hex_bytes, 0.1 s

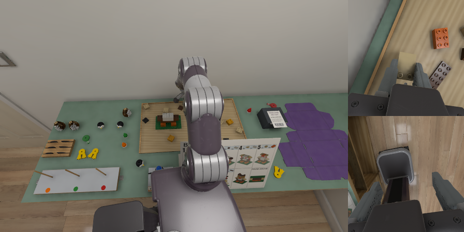R 388 629 -179, 0 100 0, 16 0 -99, 94. L 132 784 616, 39 91 14, 29 2 -96, 31. Base. Head 81 57. Camera 868, 0 84 55, 100 0 0

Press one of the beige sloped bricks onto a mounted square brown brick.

80080080080080080000074488374C7CF805877C7C800800800800800
